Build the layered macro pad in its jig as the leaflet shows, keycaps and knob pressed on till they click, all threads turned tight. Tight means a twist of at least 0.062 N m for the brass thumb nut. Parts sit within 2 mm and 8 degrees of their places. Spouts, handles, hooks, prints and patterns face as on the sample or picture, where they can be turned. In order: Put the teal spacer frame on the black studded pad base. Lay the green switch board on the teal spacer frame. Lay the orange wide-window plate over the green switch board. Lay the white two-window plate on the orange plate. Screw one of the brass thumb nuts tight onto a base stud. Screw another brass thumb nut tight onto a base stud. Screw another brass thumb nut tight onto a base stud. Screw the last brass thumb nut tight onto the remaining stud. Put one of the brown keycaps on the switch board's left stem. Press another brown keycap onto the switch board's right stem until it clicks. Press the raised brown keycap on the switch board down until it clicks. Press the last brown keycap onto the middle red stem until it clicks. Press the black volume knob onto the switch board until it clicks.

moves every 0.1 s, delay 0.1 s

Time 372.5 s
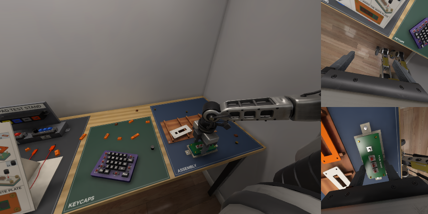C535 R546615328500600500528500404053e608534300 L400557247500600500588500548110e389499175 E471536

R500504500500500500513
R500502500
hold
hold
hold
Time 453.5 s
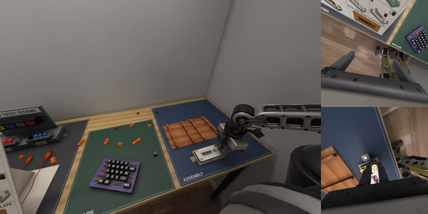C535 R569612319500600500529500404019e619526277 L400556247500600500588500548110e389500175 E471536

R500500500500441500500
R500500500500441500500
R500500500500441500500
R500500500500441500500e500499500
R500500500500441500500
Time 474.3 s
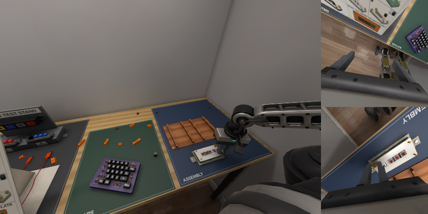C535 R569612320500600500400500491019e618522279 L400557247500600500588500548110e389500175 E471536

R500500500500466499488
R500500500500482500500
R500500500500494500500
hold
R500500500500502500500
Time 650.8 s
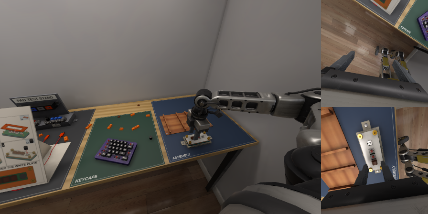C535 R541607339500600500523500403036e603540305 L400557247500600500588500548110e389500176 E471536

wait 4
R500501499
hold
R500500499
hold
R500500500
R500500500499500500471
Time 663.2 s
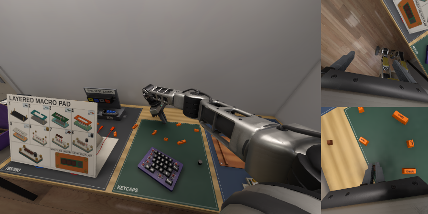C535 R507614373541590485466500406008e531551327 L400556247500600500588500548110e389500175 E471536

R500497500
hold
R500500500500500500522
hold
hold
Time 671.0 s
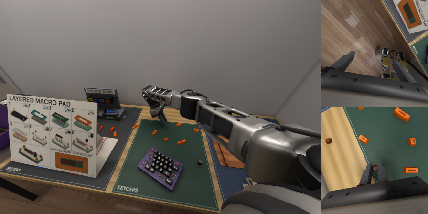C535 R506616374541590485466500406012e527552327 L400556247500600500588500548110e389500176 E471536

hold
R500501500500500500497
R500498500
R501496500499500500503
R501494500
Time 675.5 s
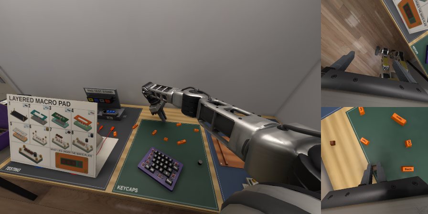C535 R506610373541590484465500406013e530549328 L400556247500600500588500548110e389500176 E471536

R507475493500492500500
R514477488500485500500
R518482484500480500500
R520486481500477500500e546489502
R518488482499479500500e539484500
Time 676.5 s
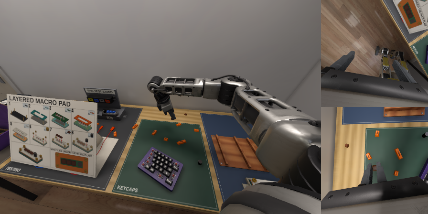C535 R518596363543590505511500401013e560540330 L400556247500600500588500548110e389500176 E471536

hold
hold
B499500498
B495500489
B488500476
R502500499 B481501461
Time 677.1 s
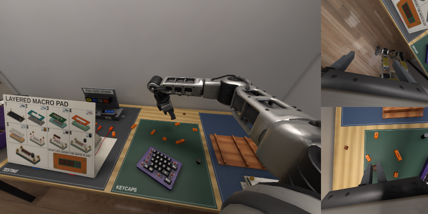C535 R518597362543590504511500401013e560540330 L400556247500600500588500548110e389500175 E471536

L501499500 B475501449
B470502439
R501500500 L501500501 B467502432
B465502428
B464502427
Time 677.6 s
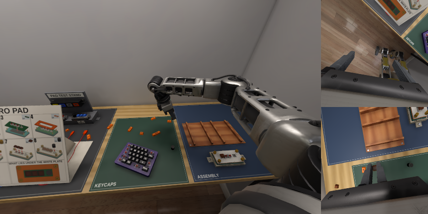C535 R518597362543590504511500401013e560540330 L400556247500600500588500548110e389499176 E471536

B465502429
B468502434
B473502443
B478502453
B483501465
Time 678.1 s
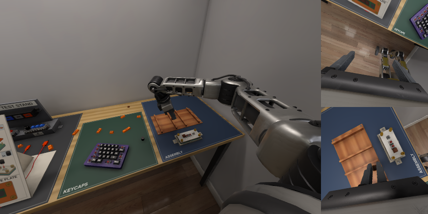C535 R518597362543590505511500401013e560540330 L400556247500600500588500548110e389499176 E471536

R499500500 L499500499 B490500479
hold
R498500501 L499501500
hold
hold
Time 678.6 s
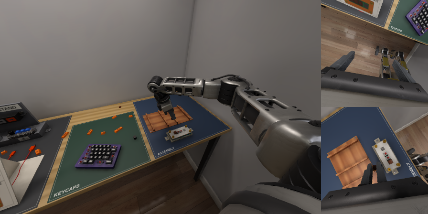C535 R518596362543590504511500401013e560540330 L400556247500600500588500548110e389500176 E471536

hold
hold
R506506494500492500500
R513513488500484500500
R517518485500481500500
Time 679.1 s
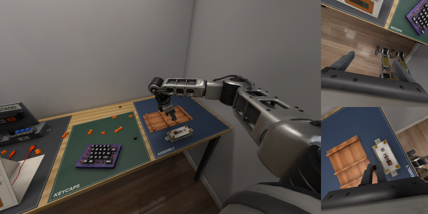C535 R521599360543590510522500403013e564541329 L400556247500600500588500548110e389500176 E471536

R515519485500481500500
R509516490500488500500
R503510497
R500505500
hold
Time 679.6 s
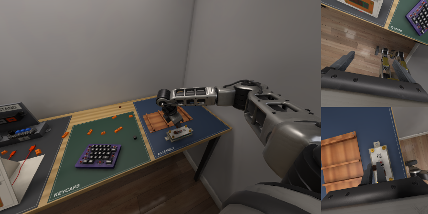C535 R525606356540590517539500408013e571542327 L400556247500600500588500548110e389500176 E471536

R500500500500500500500
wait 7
R500499500
hold
hold
hold
R503501498
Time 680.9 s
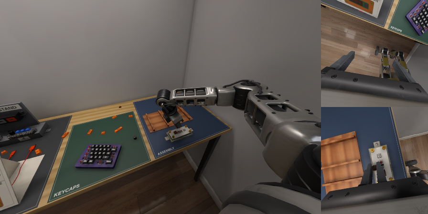C535 R525606356540590517539500408013e571542327 L400556247500600500588500548110e389500176 E471536

R506501496
R508501495
R508501495
R508502495
R507502496
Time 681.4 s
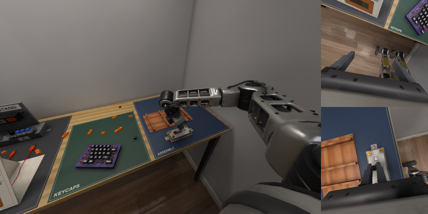C535 R529606353540590517539500408013e575542325 L400556247500600500588500548110e389500176 E471536

R503503497
R501504499
R500503500
hold
hold
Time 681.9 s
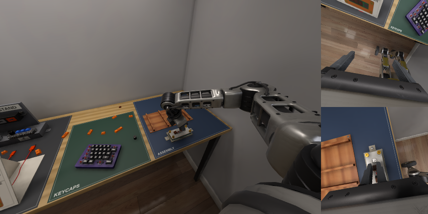C535 R530608353540590517539500408013e576543325 L400556247500600500588500548110e389500176 E471536

R500501500
R500502500
R500502500
R500502500
hold
hold
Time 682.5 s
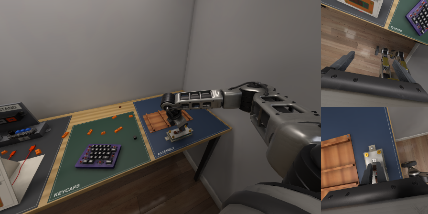C535 R530608353540590517539500408013e576543325 L400556247500600500588500548110e389500176 E471536

R500502499
R500503499
hold
hold
R500501500500500500497
R500501500500500500496
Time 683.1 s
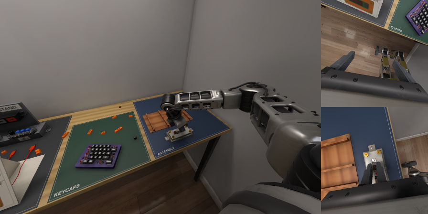C535 R530609353540590517539500408012e576543325 L400556247500600500588500548110e389500176 E471536

R500501500500500500508
hold
hold
R500502500
R500503500
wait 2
R501502500
R501503500500499500500
hold
R501504500499500500500
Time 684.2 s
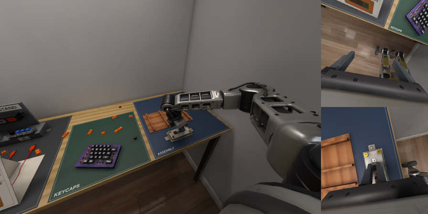C535 R530610353540590518540501408012e576544325 L400556247500600500588500548110e389500176 E471536

hold
hold
R501505500500501500500
R501506500500502500500
R501507500
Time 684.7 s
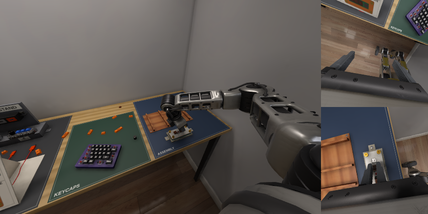C535 R530610353540590517539500408012e575544325 L400556247500600500588500548110e389500176 E471536

R502508501499499500500
hold
hold
R501506500
R501504500
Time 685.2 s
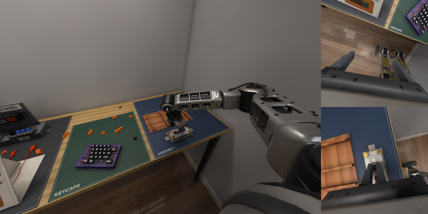C535 R530610353540590517539500408012e575544326 L400557247500600500588500548110e389500176 E471536

R500502500
R500501500
R500499500
R500498500
hold
hold
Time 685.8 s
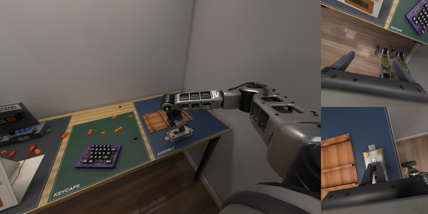C535 R530609353540590517539500408012e575544325 L400556247500600500588500548110e389500176 E471536

R500500500
hold
hold
R500500500
hold
R500500500
R500500500500500500518
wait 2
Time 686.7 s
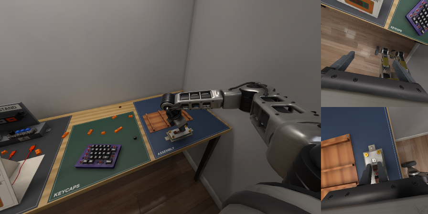C535 R530609353540590517539500408030e576543325 L400556247500600500588500548110e389500176 E471536

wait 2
R500498500500500502500
R499496500499500504500
R499496500496500510500
R498498500493500516500
R498500499491500519500
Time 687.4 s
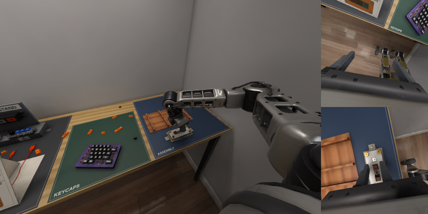C535 R529607353530594513539500408030e582542323 L400556247500600500588500548110e389500176 E471536

R497500499492499519500
R497500499493500517500
R498499499494500514500
R499499500497500508500
hold
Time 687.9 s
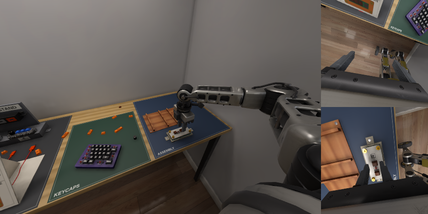C535 R528607352500600500540500408030e590541317 L400556247500600500588500548110e389500176 E471536

hold
hold
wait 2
R500500500500500500477
hold
hold
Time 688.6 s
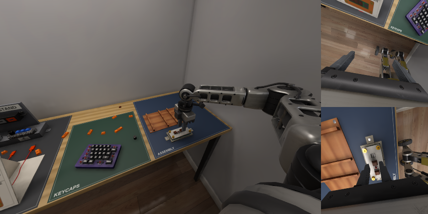C535 R528607352500600500540500408004e590541317 L400556247500600500588500548110e389500176 E471536

hold
R500501500
R500504499
R500507499
R500507499
R500506499
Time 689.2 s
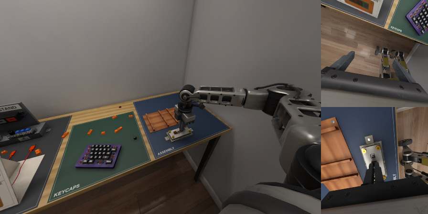C535 R528609352500600500540500408004e590542317 L400556247500600500588500548110e389500176 E471536

R500505499
R500506500
R500507500
R500508500
R500509500
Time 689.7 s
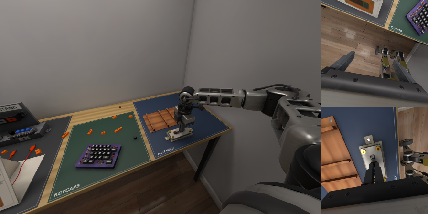C535 R528610352500600501540501408004e590542318 L400556247500600500588500548110e389500176 E471536

R500509500499500499500
hold
hold
R500504500
R500499499500499500500
R500495498500493499500
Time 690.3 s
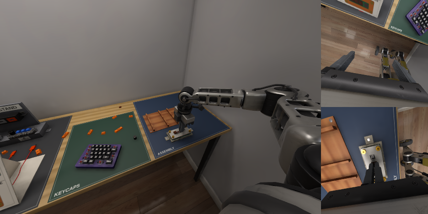C535 R528610352500600500540500408004e590542317 L400556247500600500588500548110e389500176 E471536

R501493497501484498500e500493501
R501495495503472497500
R501498494504463497500
R501501494504460496500
R501503495504463496500
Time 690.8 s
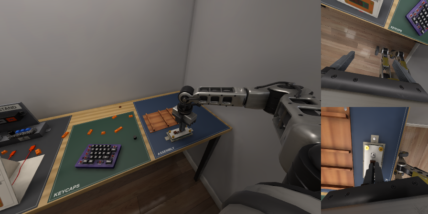C535 R528608350504600506577501436004e591540317 L400556247500600500588500548110e389500176 E471536

R500505496503475497500
R500506498502488499500
R500504501505496498500
R500502502508499497500
R500501502510500496500
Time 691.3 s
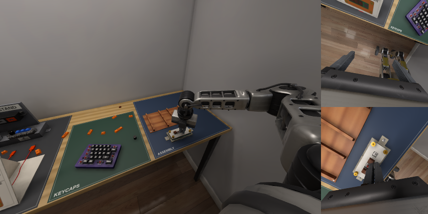C535 R528610349506599516593500463004e592541316 L400556247500600500588500548110e389500176 E471536

R501501502510501496500
R501501502510501496500
R501500502510500496500
R501500502510500496500
R501500502510500496500
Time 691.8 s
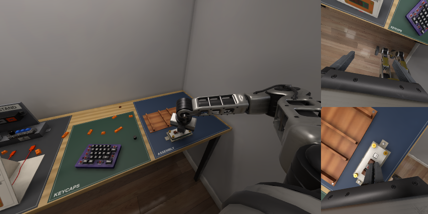C535 R529610349514593534593500463004e590542317 L400556247500600500588500548110e389500176 E471536

R501500502510500496500
R501500502510500496500
R501500502510500496500
R501499502510500496500
R501499502510500496500
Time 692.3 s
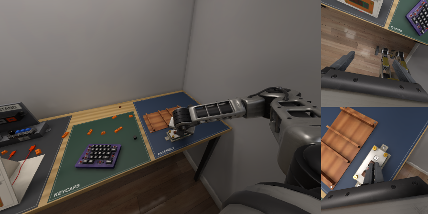C535 R529610350520584551593500463004e587545319 L400556247500600500588500548110e389500176 E471536

R500500502509500496500e491502505
R500501501506500497500
R500502501
R500503501
R500504501
